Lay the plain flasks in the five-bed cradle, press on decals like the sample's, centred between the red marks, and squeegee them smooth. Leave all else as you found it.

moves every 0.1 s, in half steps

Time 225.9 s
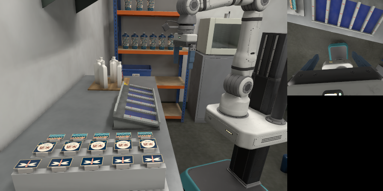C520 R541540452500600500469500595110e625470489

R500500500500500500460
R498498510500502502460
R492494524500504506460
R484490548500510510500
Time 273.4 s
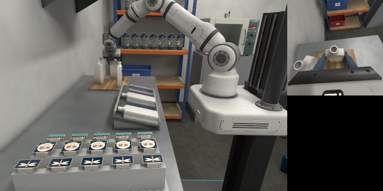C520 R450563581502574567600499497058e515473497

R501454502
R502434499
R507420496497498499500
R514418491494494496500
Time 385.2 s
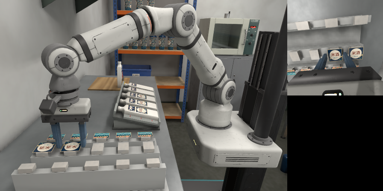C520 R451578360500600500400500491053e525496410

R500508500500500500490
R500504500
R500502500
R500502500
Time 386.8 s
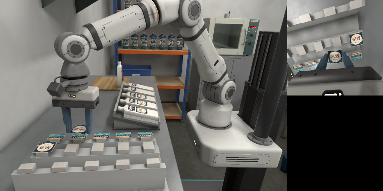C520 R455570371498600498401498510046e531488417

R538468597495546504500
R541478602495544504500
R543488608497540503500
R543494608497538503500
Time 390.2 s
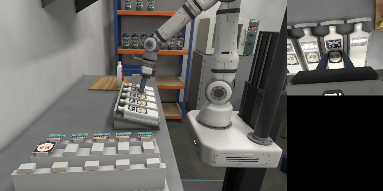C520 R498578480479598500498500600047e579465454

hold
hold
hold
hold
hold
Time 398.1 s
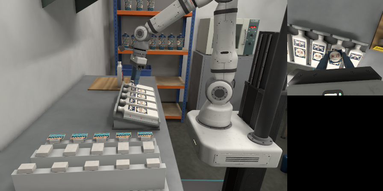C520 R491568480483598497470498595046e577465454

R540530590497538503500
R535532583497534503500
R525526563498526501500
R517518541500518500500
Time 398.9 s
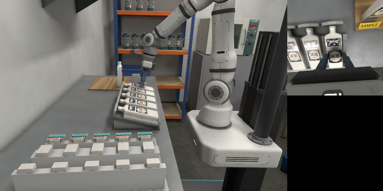C520 R499575499480598499498500600046e575466458

R498504501500502500500
R497510499
R497514499
R497514499501500502500
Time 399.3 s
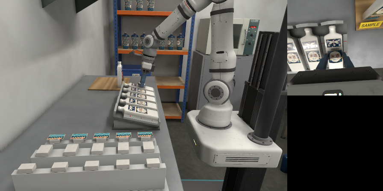C520 R499577499480598500499500600046e574466458

R497510499
R500508500500500500511
R500504500
hold
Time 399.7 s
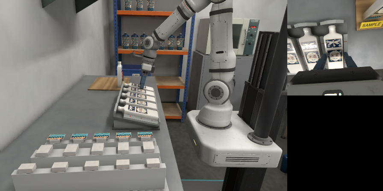C520 R499579499479598500499500600057e573466459

hold
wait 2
R502492499
R504482494500498500500
R510476478502492499500
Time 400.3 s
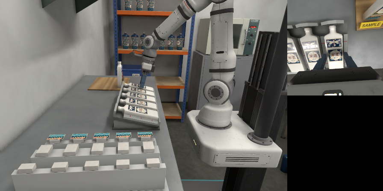C520 R499577499479598500498500600057e574466458

R516474457502482499500
R521478428503470497500
R524482406505460496500
R526488391504454494500
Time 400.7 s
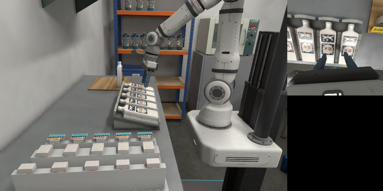C520 R503572484481598499478497597057e584465452

R528490386504450494500
R528492386503450495500
R528492386503450495500
R524494385503450495500
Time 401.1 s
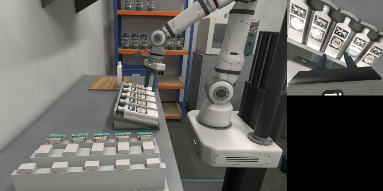C520 R509571460486599496444495583057e596466450

R519496384504450494500
R509500386503452495500
R498504389503454495500
R486508391503456495500
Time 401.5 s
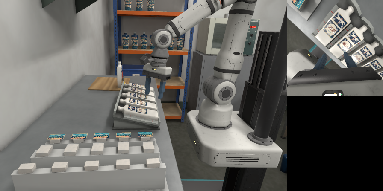C520 R511570436491600496419495558057e595466453

R481512390503456495500
R480512391503456497500
R478512394503456497500
R478512394503456495500
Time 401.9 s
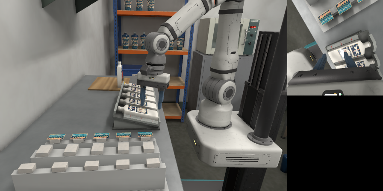C520 R507573413495600498404496529057e580465449

R476514394503456495500
R478514398503460495500
R481512407501464497500
R486508431499472498500
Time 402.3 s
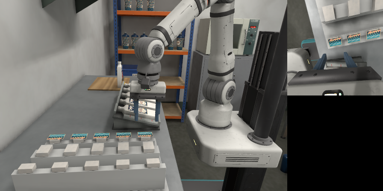C520 R502575392499600500400499499057e566468438

R492504454499480498500
R495502478
R498502492500498500500
hold
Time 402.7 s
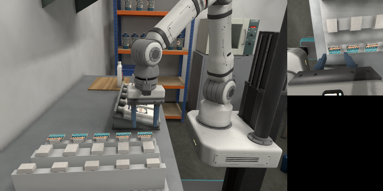C520 R501576386500600500401500490057e563469434

hold
R501506497500500500495
R501514496
R502522493500502500500
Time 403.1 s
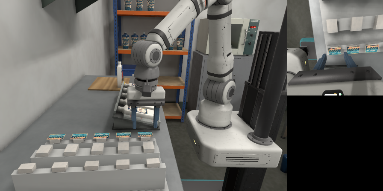C520 R501577386500600500401500490053e563469434

R504526492
R503526495
R501522497
R500514500
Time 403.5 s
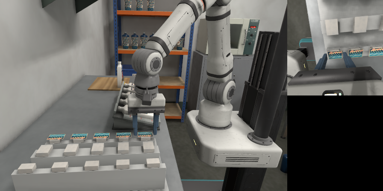C520 R502583385500600500400500491052e560470431

R500510500500500500494
hold
R500504500
hold
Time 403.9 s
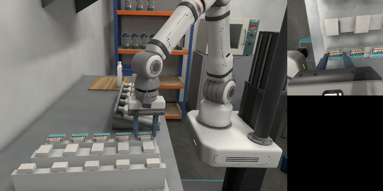C520 R502584385500600500400500491048e559471431

R500502500
hold
R500498500
hold
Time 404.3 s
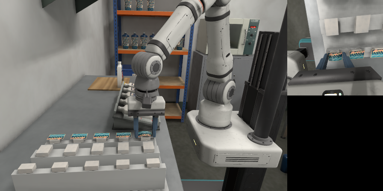C520 R502584384500600500400500491046e559471431

R500498500
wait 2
R501490502
R501480504498504501500
R503472510498512501500
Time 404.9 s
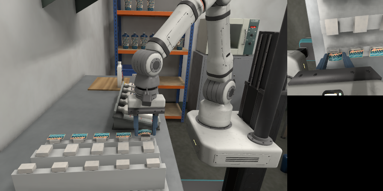C520 R502583385500600500400500491046e561470432

R506470517499524503500
R507474527497538503500
R510478537495548504500
R510482543494554506500
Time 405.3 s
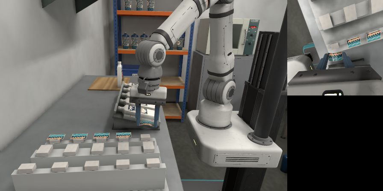C520 R503577390497600497402498518046e567468438

R510486543494556506500
R510488545496558506500
R510488543495558504500
R510492545495556504500
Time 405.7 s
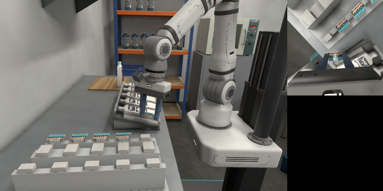C520 R506574400491600495418496557046e575466445

R510496545494556506500
R510502545494556506500
R512508544496556506500
R510510545496556506500
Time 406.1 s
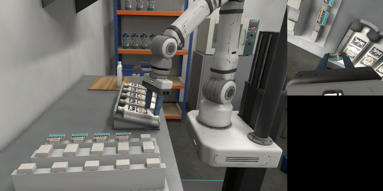C520 R508574410485599496449496586046e583465450

R510510543496556506500
R510508543495554504500
R508508539495550504500
R508506531497538503500
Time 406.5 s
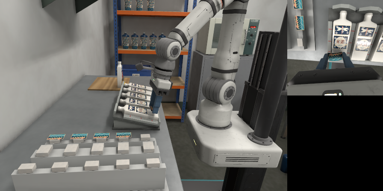C520 R510576419480598498487499599046e588465453

R507504521499526503500
hold
R501500502500504500500
hold
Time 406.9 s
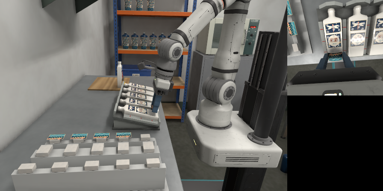C520 R511577421479598500499500600046e590465454

hold
R496504501
R494510500
R492514501
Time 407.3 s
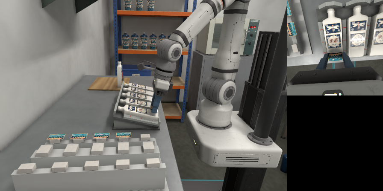C520 R510578421479598500499500600046e589465454

R492516501
R494512502
R498508501498500501511
hold
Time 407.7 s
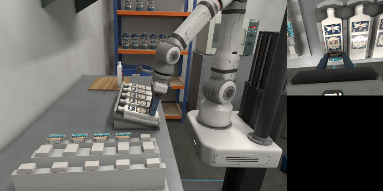C520 R509581421479598500499500600047e586465452

hold
hold
hold
hold
R501492497500498500500
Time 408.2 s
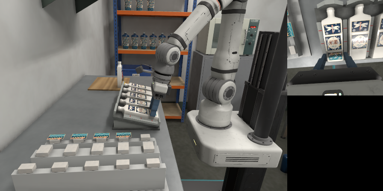C520 R509581421479598499499501600057e586465452

R504482492502496499500
R507476475502488499500
R507476449504476499500
R508486420503462497500
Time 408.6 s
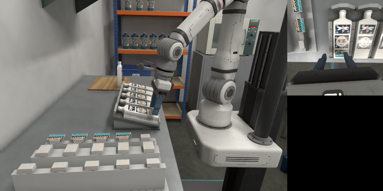C520 R510576414480598499486498599057e588465453

R505496399504450494500
R498502398506444494500
R491502408504442494500
R480502433504442494500
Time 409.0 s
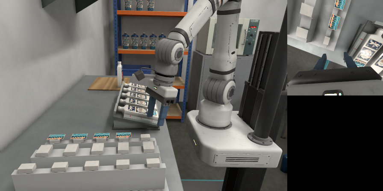C520 R509576393485599496447496585057e578466446

R468502458504442494500
R458502474504444494500
R454502481504444494500
R455502483506442494500
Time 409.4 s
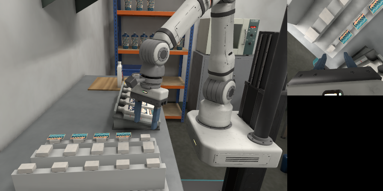C520 R500576388492600495417496555057e568467438

R455502485506442494500
R455502485504442494500
R455502485505444496500
R456502487505446496500
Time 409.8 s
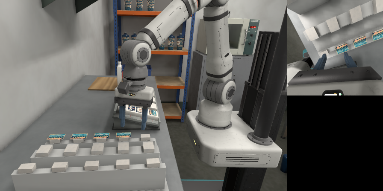C520 R491577384497600497401498515057e558471432

R460500488505450496500
R470500491503460497500
R479500494504474499500
R491500497502488499500
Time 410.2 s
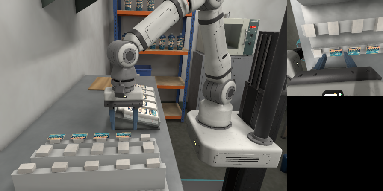C520 R485577383500600500401500490057e552474428

hold
hold
R500506500500502500495
R499514503
